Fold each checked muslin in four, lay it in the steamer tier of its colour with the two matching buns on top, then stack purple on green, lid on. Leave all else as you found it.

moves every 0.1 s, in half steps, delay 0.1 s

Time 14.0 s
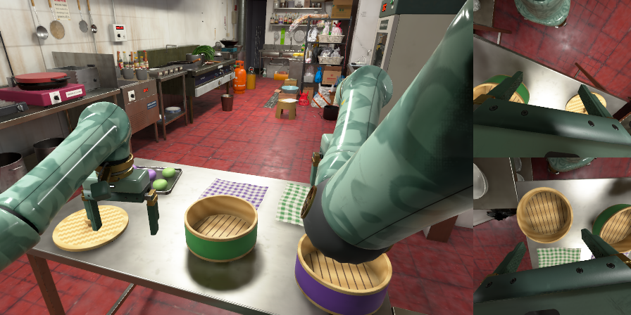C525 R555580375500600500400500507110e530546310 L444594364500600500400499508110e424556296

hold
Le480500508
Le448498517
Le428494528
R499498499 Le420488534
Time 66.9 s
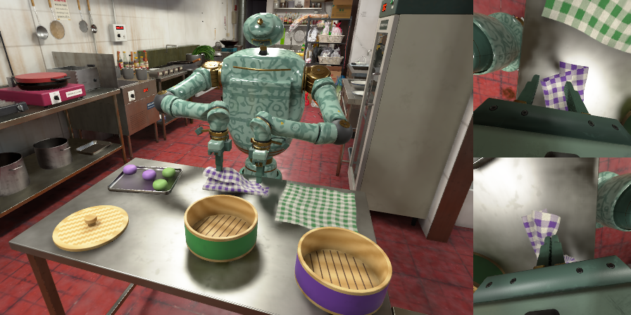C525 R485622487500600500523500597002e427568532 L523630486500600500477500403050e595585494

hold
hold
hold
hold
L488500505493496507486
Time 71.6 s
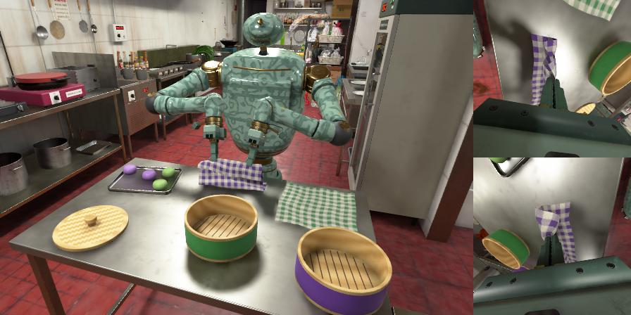C525 R479615488501587450523548585002e413576547 L511615479474587459475453415002e595588495

R483512451483502505500 L487510453481500506500
R486512458486500505500 L489512458483500505500
R493506477490500504500 L496508474
R496502493 L499502493494500503500
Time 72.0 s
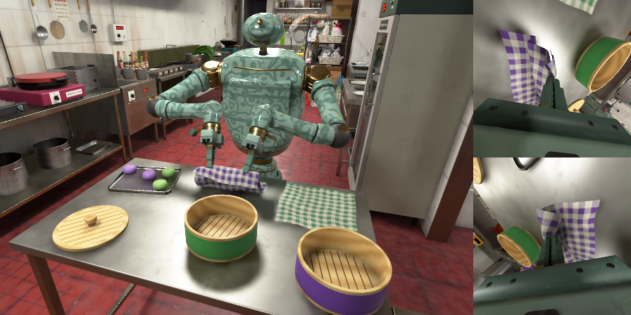C525 R477618478498581441522558578002e414579547 L508617469471581449477442422002e595590497

hold
hold
hold
hold
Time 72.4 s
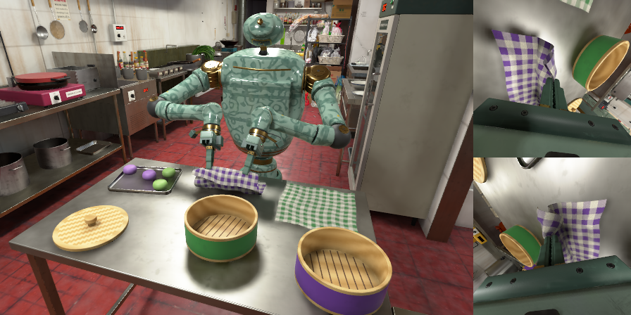C525 R477618478498580440522559578002e414579548 L508617469470580448477441422002e595591497

L501500499
hold
R499498499509500498500 L500500497507498496500
R499494496520500495500 L499496496519498494500
R500492492529500493500 L496494496527498491500
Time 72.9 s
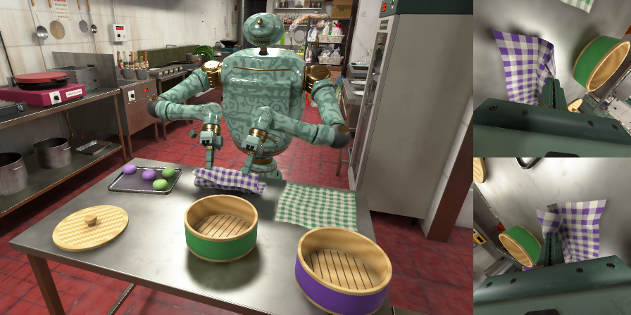C525 R477618478499581441522557579002e414578547 L508617469471581450477443421002e594590496

R502494493533500492500 L496494496532498490500
R503492494534500490500 L496492496534498490500
R502494496536500489500 L496494496534500490500
R502496496536500489500 L496498496534500490500
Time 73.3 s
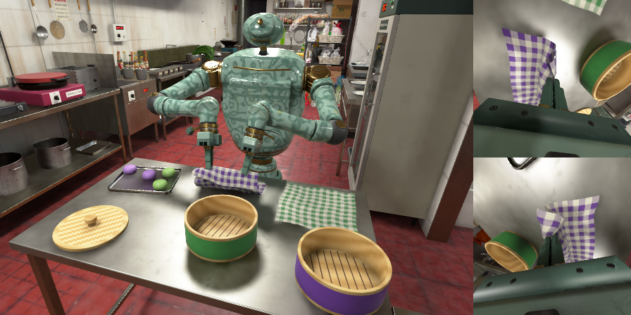C525 R477616476505594465525533591002e418572540 L507616467478594472475467409002e588583492

R500498494536500489500 L497498497537500491500
R499498496534500490500 L499498496536500489500
R499498496534500490500 L499498496534500490500
R499498496534500490500 L500498497534498490500
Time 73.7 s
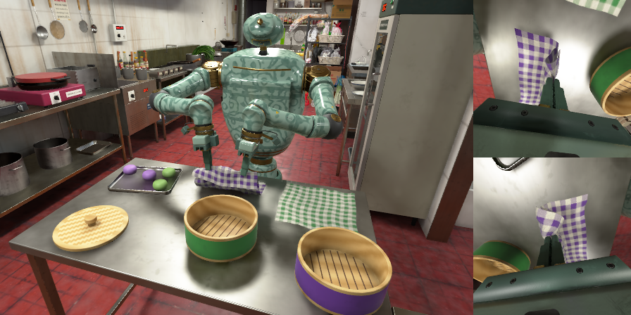C525 R477616475512599492527505596002e423568534 L507616466486599499473495404002e580577490

R500498497534500490500 L499498496534498490500
R498502489529500490500 L496502490529500493500
R494510478522500494500 L494508478522500494500
R492518470513500496500 L492516470513500496500
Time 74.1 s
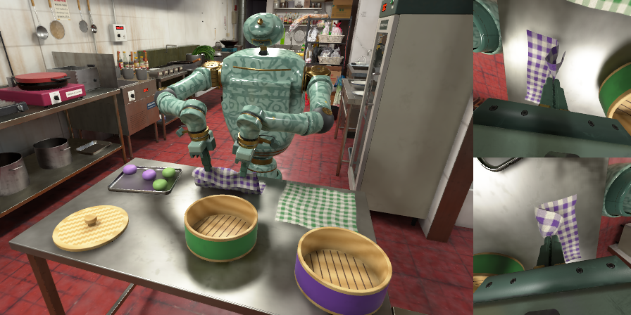C525 R476617473519597515526480594002e432565528 L506617464492597523474520406002e570572490

R490522466 L490522466
R493518474 L494518473
R496508490 L496508487
R499500499
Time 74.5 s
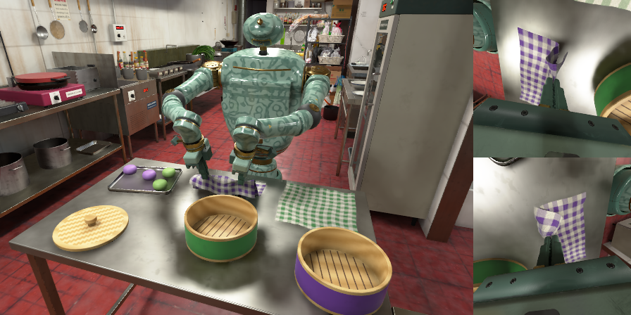C525 R474621467520596519526476594002e438566525 L504621458493596527474525407002e562570492

hold
hold
hold
hold
R504482513499500501500 L504482513497500500500
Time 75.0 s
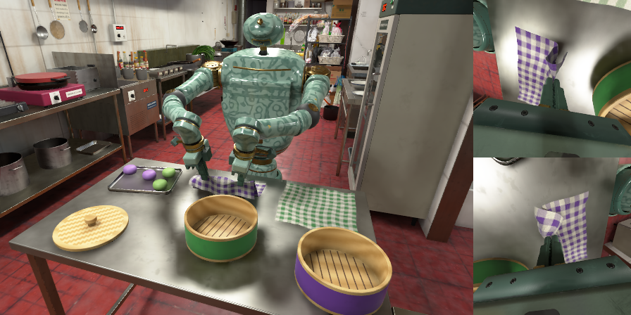C525 R474621467520596519526476594002e438566525 L504621458493596526474524406002e562570492

R507464526494502503500 L509462527496500501500
R511448539491502502500 L512446540494500503500
R515438549491500502500 L516438550491502502500
R516436556493500504500 L517436557493502501500
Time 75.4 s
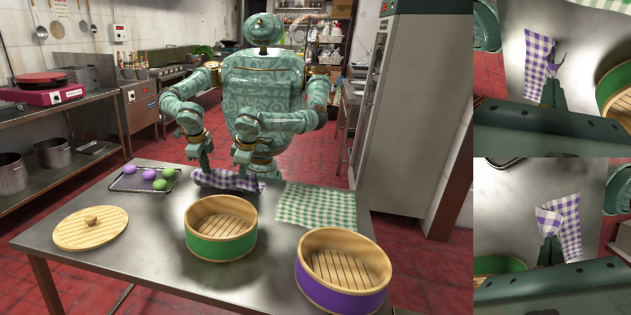C525 R476613473519597514527482595002e429562529 L506612464492597521474519405002e574569489

R517438560494500503500 L517436560496500501500
R517440560496500501500 L517438560496500501500
R520442560496500501500 L518440562496500501500
R521450565496500501500 L519450566496500501500e533474495
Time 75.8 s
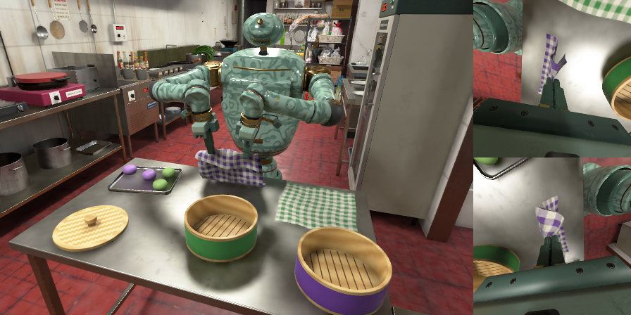C525 R479599485517598508528488595002e420554534 L509599477490598516473513405002e584562486

R519462566496500501500 L519462566496500501500
R521474568496500501500 L519474569
R519488566 L519488566499500501500
R517504557 L517504557500500500500
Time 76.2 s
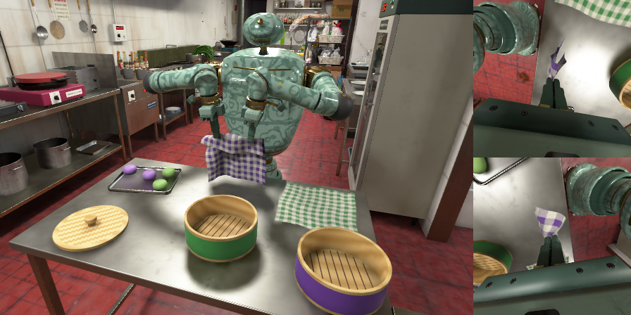C525 R484592499515599504528492596002e415550539 L514592491489599512473509404002e589559485

R513516545504500499500 L513516545504500499500
R505530514509500498500 L503528516509500498500
R495538486513500496500 L495538486512500495500e491536505
R492542467513500496500 L490542468513500496500
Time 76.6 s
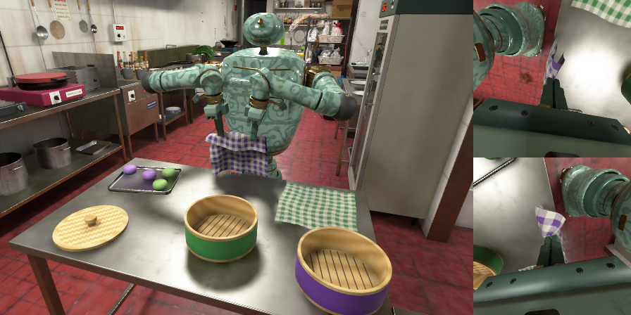C525 R485597506516598507528488595002e415553539 L515596497490598516473513404002e590563486

R489542461513498496500e516538488 L488542463511500498500
R488540463510500496500 L489540461509500498500
R488540463509500498500 L489540461509500498500
R486540458504500499500 L488540460
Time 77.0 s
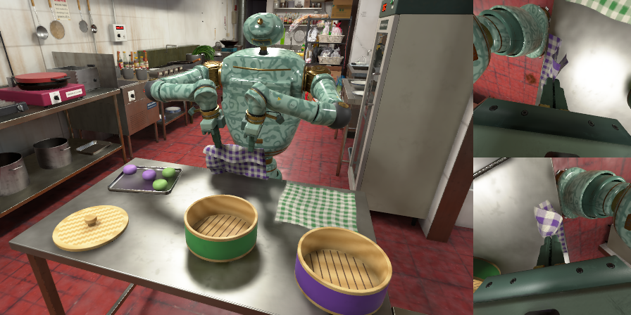C525 R483605498519597516527479594002e418559537 L513604490493597524474521406002e587568487

R487538455 L488538457
R488536454 L487536455
R487534453496500501500 L487536453496500501500
R487534453494500503500 L487534453494500503500
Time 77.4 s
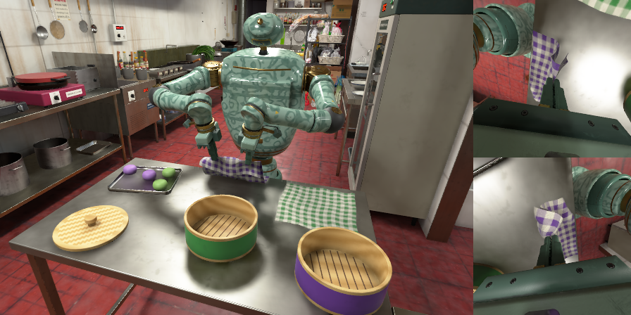C525 R480615488520596519527477593002e424565533 L510614479493596526474524407002e580574489

R486532458491500502500 L486532458490500504500
R490522468480500505500 L490522468478500506500
R494510478468500510500 L494510481470500508500
R496502487464500511500 L496504487466500510500e525530510
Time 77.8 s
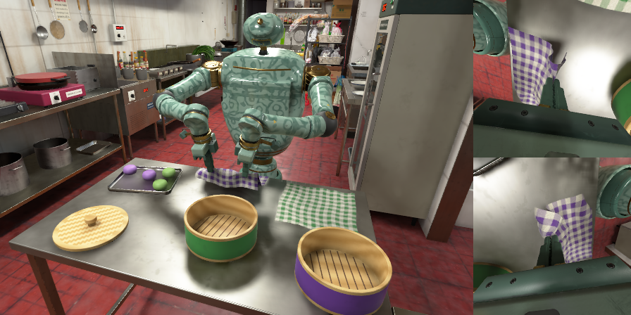C525 R478621479517598509527487595002e425569534 L508620471490598516473513405002e580578491

R496502490464500511500 L496502487464500511500
R495504488464500511500 L495502488464500511500
R496502487464500511500 L496502490464500511500
R499500490466500510500 L498502491466500510500
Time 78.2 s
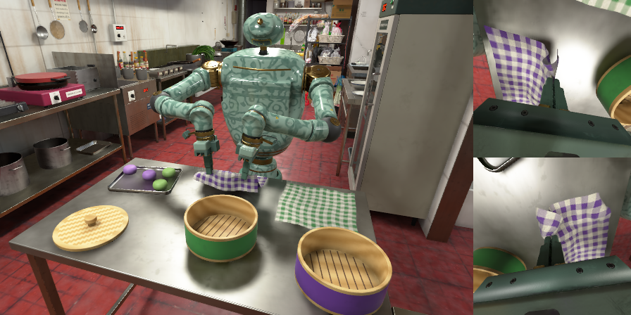C525 R477622476509598482527515595002e420572539 L507621468483598489473485405002e585585493

R499500490466500510500 L498502491466500510500
R495504491464500511500 L496502490466500510500
R496504493464500511500 L498504491466500510500
R498502491466500510500 L498504491464500511500
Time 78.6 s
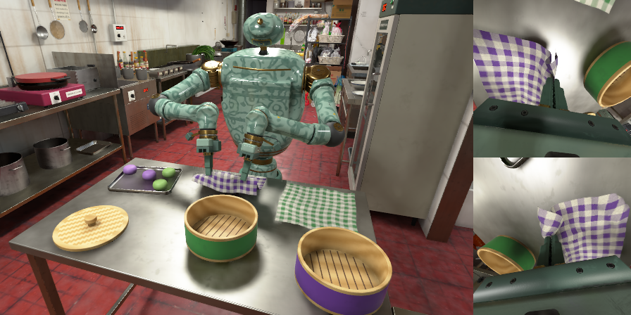C525 R476622474502590457525542587002e417577543 L506622466476590465475459412002e590590496

R499502493466500510500 L499502493464500511500
R497502494468500510500 L497502494467500508500
R499502496473500509500 L499502496473500509500
R500502497483500505500 L499500499483500505500
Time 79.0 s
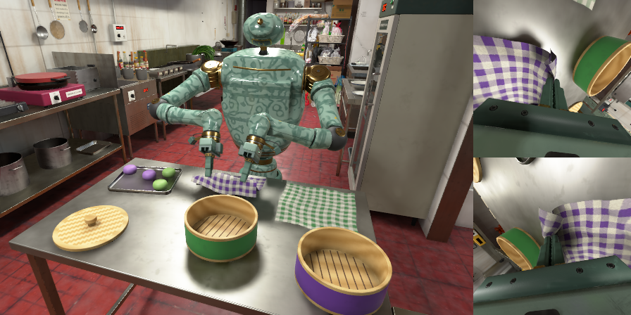C525 R476623472496577436521563575002e417582547 L506622464470577444479437425002e594595500

R500500500
hold
L500500500
hold
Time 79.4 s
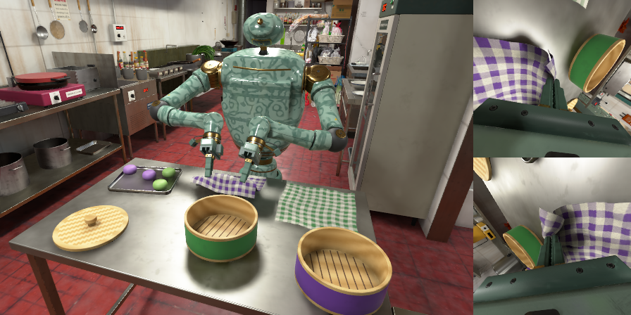C525 R476623472495574432521567571002e416583548 L506623464469574440480433428002e594595500

hold
R500498500
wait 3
R499508496 L499508496
R496520490 L496520487499502501500
R494526484501500501500 L495526483501502501500
